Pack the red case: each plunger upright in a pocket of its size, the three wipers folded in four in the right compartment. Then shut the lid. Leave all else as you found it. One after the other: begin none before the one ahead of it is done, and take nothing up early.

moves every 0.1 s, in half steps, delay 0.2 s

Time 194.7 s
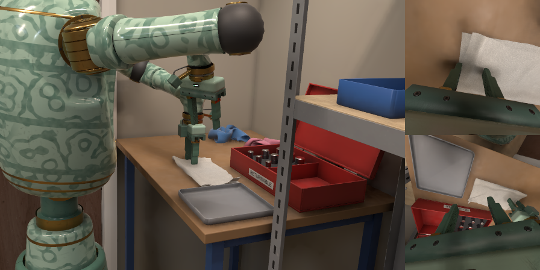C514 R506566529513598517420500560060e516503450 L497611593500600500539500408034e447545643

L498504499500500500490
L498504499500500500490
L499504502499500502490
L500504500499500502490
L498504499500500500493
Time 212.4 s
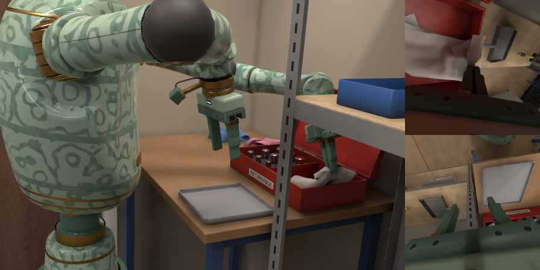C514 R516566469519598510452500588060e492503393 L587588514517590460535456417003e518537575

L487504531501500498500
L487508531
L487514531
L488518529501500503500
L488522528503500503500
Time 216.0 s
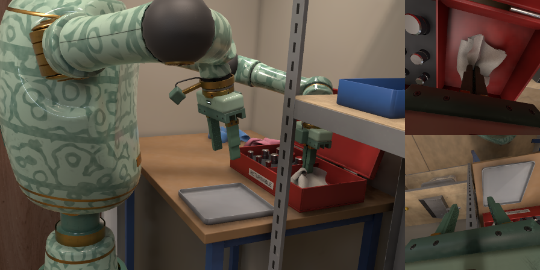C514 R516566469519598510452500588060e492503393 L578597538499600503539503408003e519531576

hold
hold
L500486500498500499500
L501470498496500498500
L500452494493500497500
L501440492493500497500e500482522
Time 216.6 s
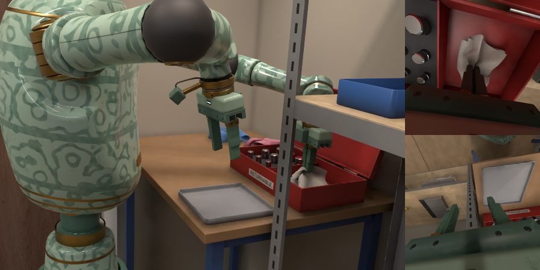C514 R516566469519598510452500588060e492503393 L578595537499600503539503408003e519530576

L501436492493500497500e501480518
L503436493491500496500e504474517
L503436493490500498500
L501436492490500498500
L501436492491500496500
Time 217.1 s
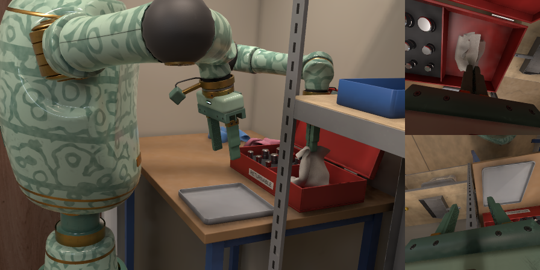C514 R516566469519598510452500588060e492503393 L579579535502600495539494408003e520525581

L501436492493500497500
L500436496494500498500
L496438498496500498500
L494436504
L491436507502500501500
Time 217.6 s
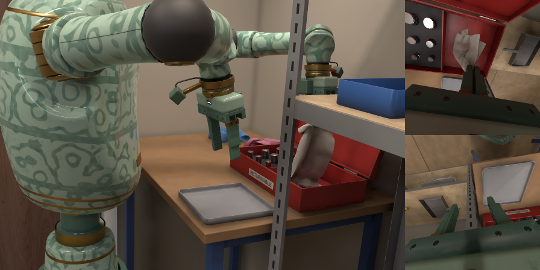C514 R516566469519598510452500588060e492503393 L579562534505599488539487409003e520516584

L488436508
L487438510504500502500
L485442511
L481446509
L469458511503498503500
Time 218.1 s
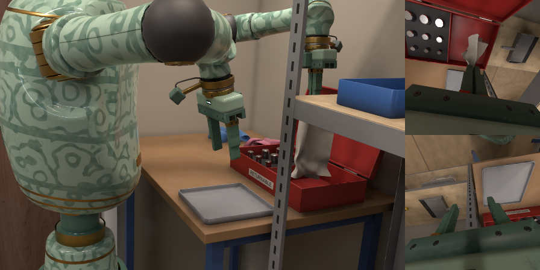C514 R516566469519598510452500588060e492503393 L576545536505599490539489409003e519506586

L456472512505496504500
L446486510506494502500
L439494511506494502500
L434496511505494504500
L434496511505494504500
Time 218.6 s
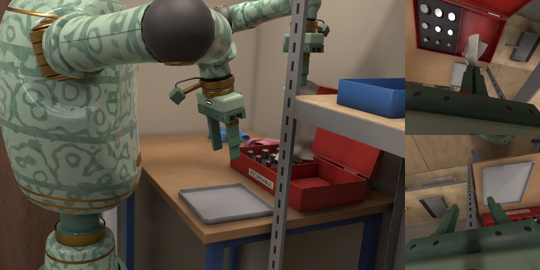C514 R516566469519598510452500588060e492503393 L565537538504600493542492410003e516500592

L434498511505494504500
L434498511505494504500
L435500509505494504500e489506526
L436502508505494504500e490508524
L437512506503494503500e494518519
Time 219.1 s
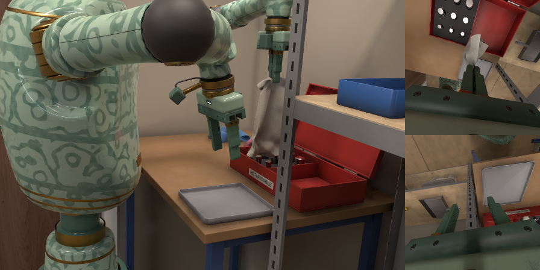C514 R516566469519598510452500588060e492503393 L548537541502600498547497412003e513500602

L440520503501496503500e494522519
L441524501501496503500
L442526499499494502500
L441530497499494502500
L444528498
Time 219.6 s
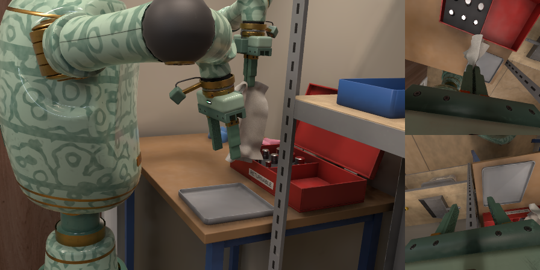C514 R516566469519598510452500588060e492503393 L532541542501600500551500414003e510504608

L455522498500496500500
L466516499500496500500
L481508499
hold
hold
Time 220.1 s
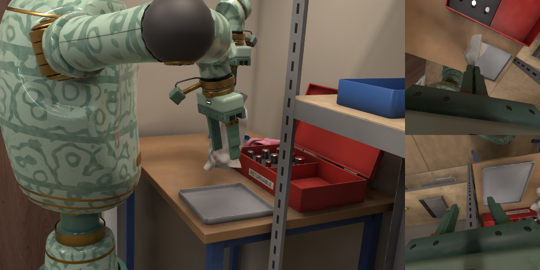C514 R516566469519598510452500588060e492503393 L520547542501600500555499416003e510510611

hold
hold
hold
hold
hold
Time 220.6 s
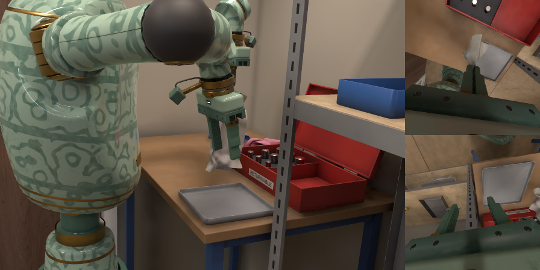C514 R516566469519598510452500588060e492503393 L520547542500600500555500416003e510511611

hold
hold
hold
hold
hold
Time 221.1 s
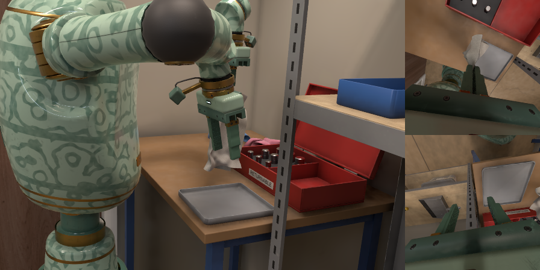C514 R516566469519598510452500588060e492503393 L520547542501600500555500416003e510511611

hold
hold
L498510504502502501500
L497522507503504503500
L494534508503506503500
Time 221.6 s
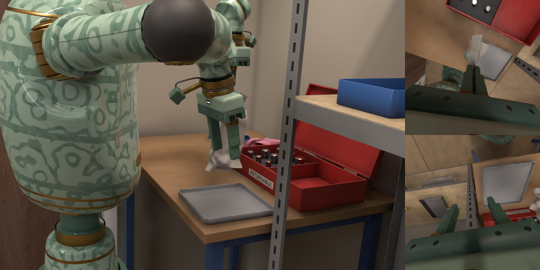C514 R516566469519598510452500588060e492503393 L520548542500600500554500416003e510511611

L493542512504508502500
L492544518506508502500
L490540524506506502500
L486536529506504502500
L484534532506502502500
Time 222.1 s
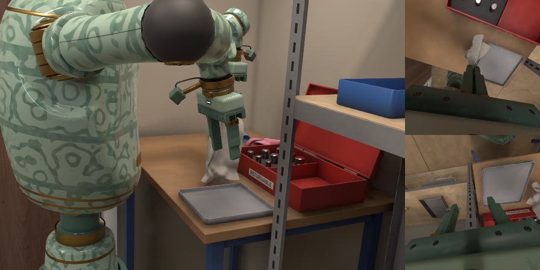C514 R516566469519598510452500588060e492503393 L518558546498600504549505413003e508515613

L483534534506502502500
L486536533506502502500
L486536533506502502500
L483534534506502502500
L484534532506504502500
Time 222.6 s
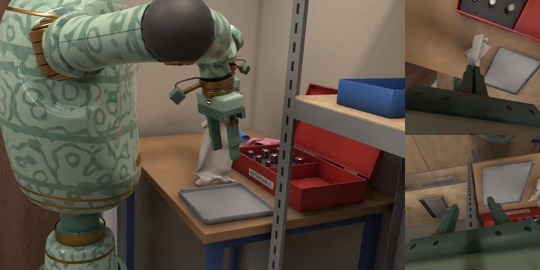C514 R516566469519598510452500588060e492503393 L515568554496600509547510412003e504519619

L486534533506504502500
L486534533506502502500
L484534532506502502500
L483536534506502502500
L484534532506502502500
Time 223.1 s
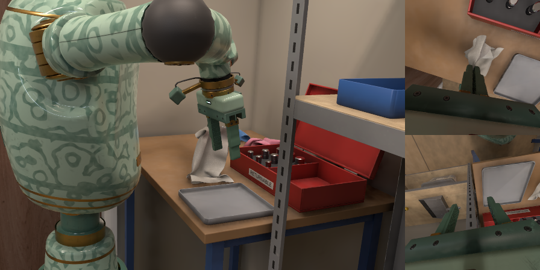C514 R516566469519598510452500588060e492503393 L511578563494599514544515412003e498522625

L486534533506502502500
L486534533506502502500
L483536534506502502500
L483534534506502502500
L486534533506504502500
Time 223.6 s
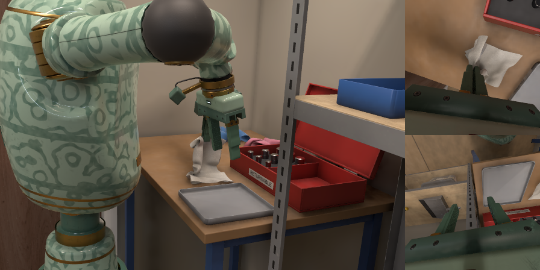C514 R516566469519598510452500588060e492503393 L507588572492598519542520412003e492525630

L486534533506504502500
L486534533506502502500
L486534533506502502500
L483532534506502502500
L483532534507502503500
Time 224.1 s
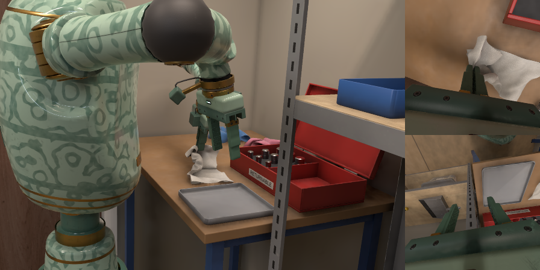C514 R516566469519598510452500588060e492503393 L503597582490597523539526412003e486528634

L483530536507502503500
L484530539509500504500
L483526541507500503500
L484522539506500502500
L484516532
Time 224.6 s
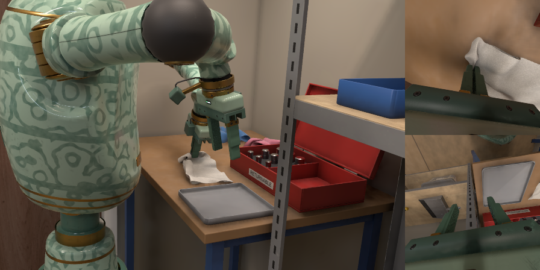C514 R516566469519598510452500588060e492503393 L499606591487594530537533413003e481530637

L488510523
L493504512
hold
hold
hold
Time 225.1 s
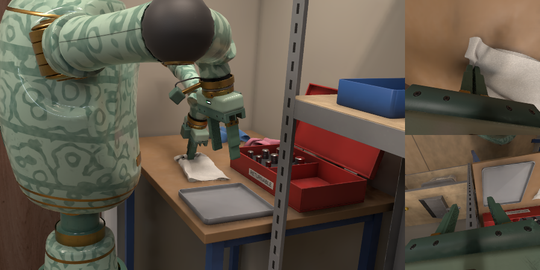C514 R516566469519598510453500588060e492503393 L496609598486594532537535414003e475529640

hold
L500500500
hold
hold
L500500500500500500527
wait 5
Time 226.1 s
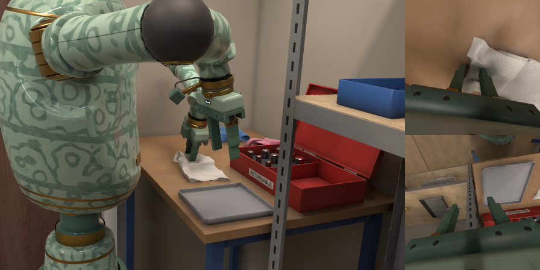C514 R516566469519598510452500588060e492503393 L496609598486594532537534414029e475529640

L497492503500500500521
L497478503
L502466496498502499500
L506450485494502498500
L509446473491500496500
L514450467489500495500
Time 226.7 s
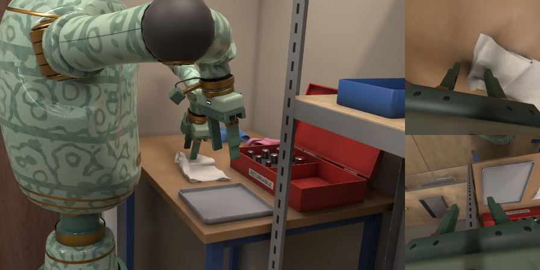C514 R516566469519598510452500588060e492503393 L496605598487594531537534413050e474527641

L516450463486500496500
L516450463486500496500
L516450463487500495500
L516450463487500495500
L516450463487498495500
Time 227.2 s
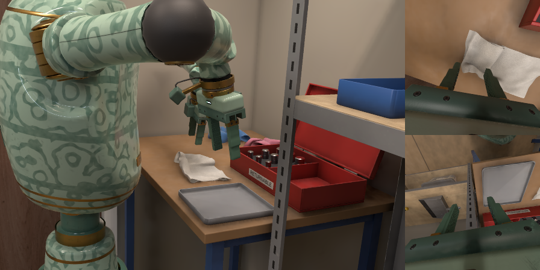C514 R516566469519598510453500588060e492503393 L500590589491597521538522410050e474523642

L515452465489498495500
L512460471491500496500
L509472480493500497500
L505486489
hold
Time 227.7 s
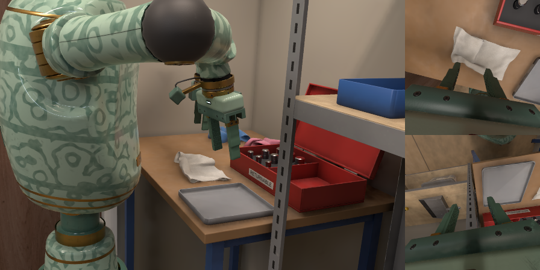C514 R516566469519598510452500588060e492503393 L504578580496599510539511409050e477520640

hold
hold
L509500489498504499500
L522504474498508499500
L535508458497510501500
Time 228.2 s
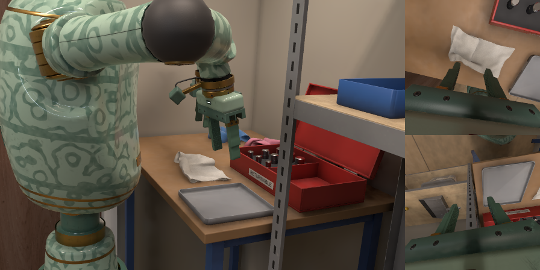C514 R516566469519598510452500588060e492503393 L504576578497600508539509408050e478520640

L546510448497512501500
L550510443496514498500
L551510441496514498500
L548510442496514498500
L550510443496516498500e549502451
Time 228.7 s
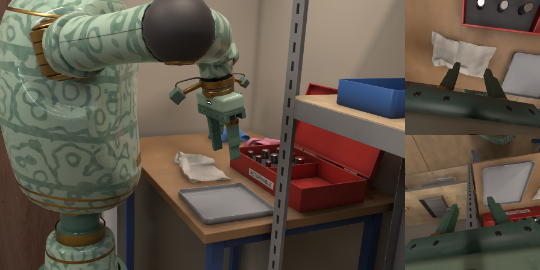C514 R516566469519598510453500588060e492503393 L514578567497600507530507405050e492522631

L550510443496514498500
L549508445496514498500
L550510443496514498500
L550510443496514498500
L548510442496516498500
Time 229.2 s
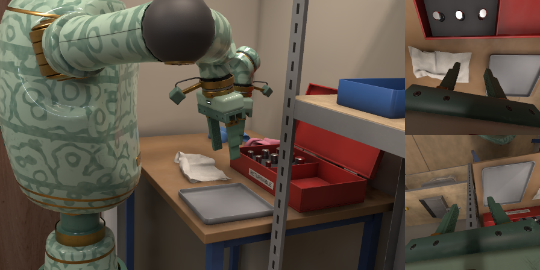C514 R516566469519598510453500588060e492503393 L530581550498600504515504401050e505524617

L548510444497514497500
L550510443495514496500
L549510445496514498500
L540508456496512498500
L528504469496508498500
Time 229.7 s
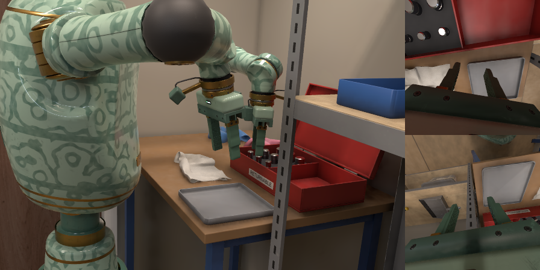C514 R516566469519598510453500588060e492503393 L543584534499600501502501400050e514525601

L515502485
L504500495
hold
hold
B500500501
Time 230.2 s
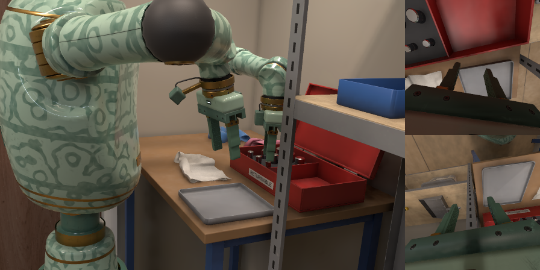C514 R516566469519598510452500588060e492503393 L548585529499600500497500400050e517526593

B498503508
B494509522
B490514538
B486519552
B483523561
B481525567
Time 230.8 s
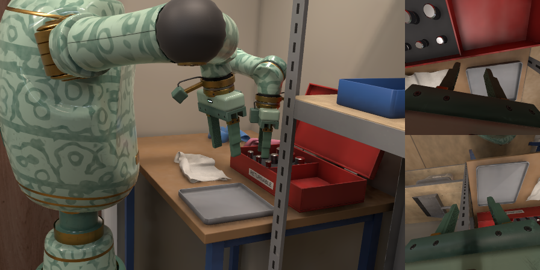C514 R516566478518598511447500585060e497503401 L545585539499600500503500400050e509526602

B480526570
B480525568
B482523562
B486520553
B490515539
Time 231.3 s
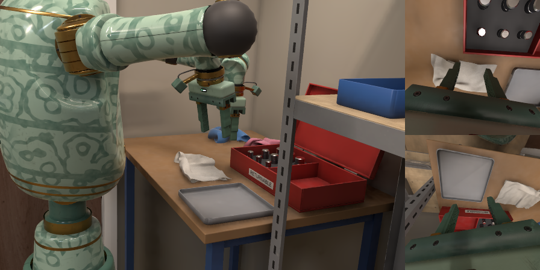C514 R511566514515598515428500569060e511503434 L523585581500600499528499404050e473526632

B493509524
hold
hold
hold
hold
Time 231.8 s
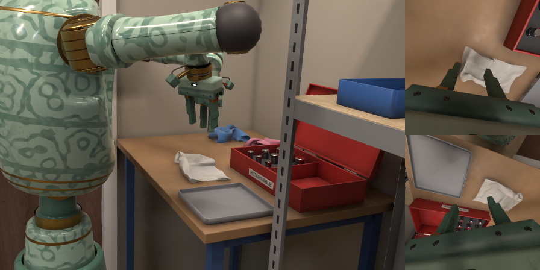C514 R504566531513598517420500560060e515503452 L508585599500600499540499408050e453526644

hold
hold
hold
hold
hold
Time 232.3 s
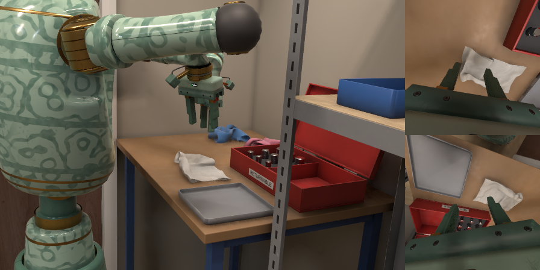C514 R505566531513598517420500560060e515503452 L509585599500600499540499408050e453526644

R505506509499506502474
R514516519497512503500
R524526530494518504500
R531532539493522506500
R531532544492526508500
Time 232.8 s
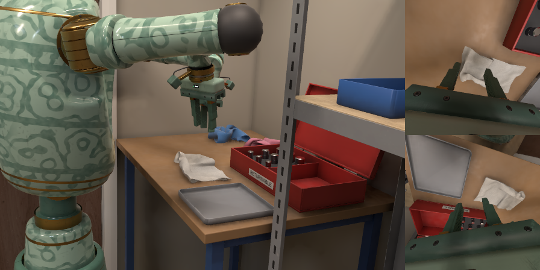C514 R506568533512598515422500563034e516504454 L509585598500600499540500408050e453526644

R530532541492526508500
R530534541495526507500
R530536541495526507500
R526542541495522507500
R520546539496520505500
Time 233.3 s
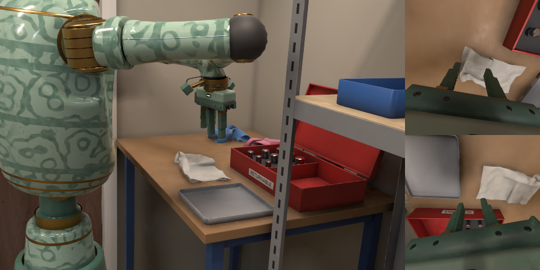C514 R515577544507600506439500579034e521508470 L509585599500600499540500408050e453526644

R517548537498520506500
R515548537498520506500
R510540528498514504500
R507530520499510502500
R504514510
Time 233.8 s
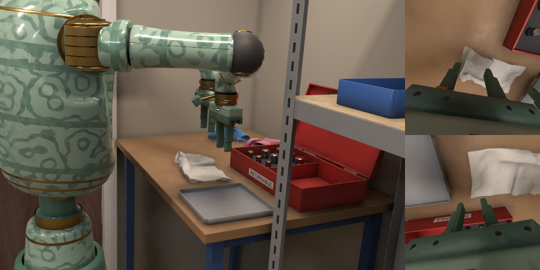C514 R521590554501600500456500590034e522517484 L509585599500600499540500408050e453526644

R501504503500502500500
hold
hold
R499504502500500500497 L497510501500500500482
R499510502500500500497 L497520501
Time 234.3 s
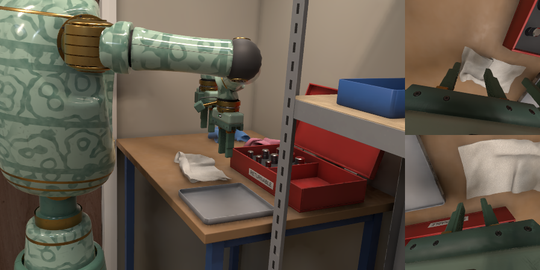C514 R522594557500600500461500592034e521520487 L509585599500600499540499408050e453526644

R497518503 L497532503
R497522503 L496540505
R496526505 L496544505
R498526506 L496544505501500498500
R498526504 L495546502
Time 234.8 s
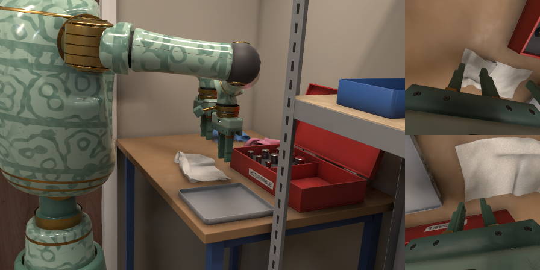C514 R521598558500600499461500592031e521522488 L508593599499600499540500408032e452530644

R497526503 L497544503
R497532501 L497546503
R500536500 L497544501
R500532500502500501500 L498536499
R498522499 L498524499
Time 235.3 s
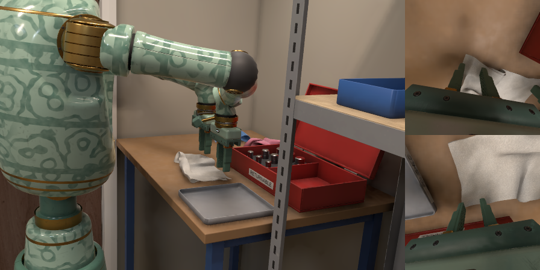C514 R521607559500600499461501592031e520527491 L508606600500600500540500408032e451536643

R498512499 L498512499
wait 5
R500500500 L500500500
hold
R498502499 L499502497
hold
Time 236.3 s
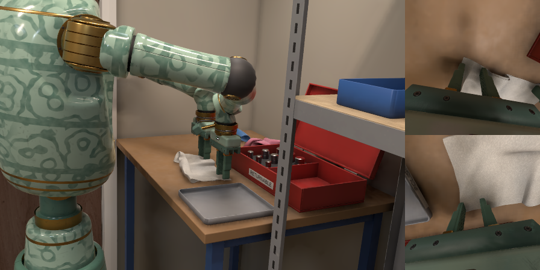C514 R521611559500600500461500592031e520530491 L508611601500600500540500408032e450540642

L500502500
hold
R500500500500500500490 L498502499502500501490
R500500500500500500490 L498500499502500501490
R500500500500500500490 L500500500500500500490
R498500499500500500490 L499502502500500500490
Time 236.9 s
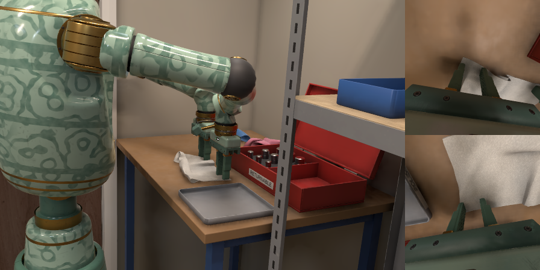C514 R521611559500600500461500592027e519530491 L508611600500600500539500408031e451540641

R498500499500500500492 L499502502500500500490
R500502500500500500494 L497500501500500500494
L498500499500500500495
R500500500 L500500500
L500502500
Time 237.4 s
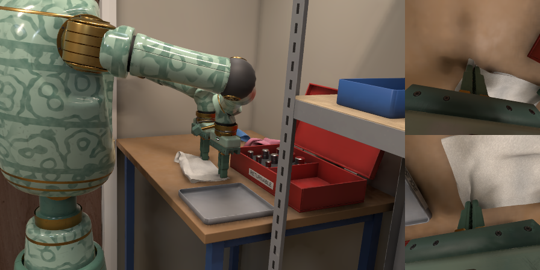C514 R521611559500600500461500592003e519530491 L508611600500600500539500408003e451540641

hold
L500500500
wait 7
L500502500
hold
hold
L500500500
hold
hold
hold
hold
L498502499
hold
R498500499 L500500500
hold
hold
hold
L498502499
hold
L500500500
hold
hold
hold
hold
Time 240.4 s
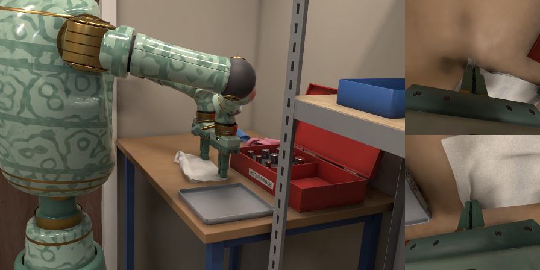C514 R521611559500600500461500592003e519530491 L508611600500600500539500408003e451540641

hold
R500502500
hold
R500500500 L498502499
hold
hold
L500500500
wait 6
R499492497 L498494499
R499484497 L498484499
R502472496 L497472497
R502464496 L497464497
R502460496 L497460497
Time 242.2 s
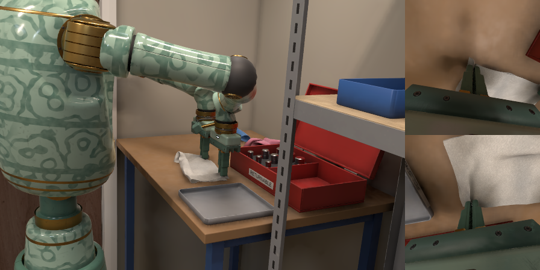C514 R521609559500600500460500592003e520529491 L507609600500600500539500408003e451539642

R502462496499500497500 L497462497
R500470496 L497468497
R502478496 L497478497
R501488498
L500496500
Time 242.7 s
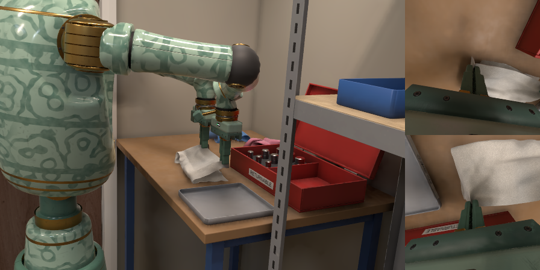C514 R522600558501600500460500592003e521523489 L507600599500600500539500408003e451534644

hold
hold
R497488497 L497488497
R496476494 L495476496
R497462492 L494462493
R496452490499500502500 L493452491
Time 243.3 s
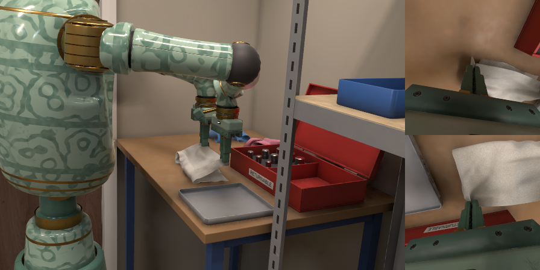C514 R522598557501600500460500592003e521522488 L507598599500600500539500408003e451533644

R496446490 L491446490502500501500
R496446490 L491444490
R496448490 L491446490
R496448490 L493448491
R496448490 L493448491
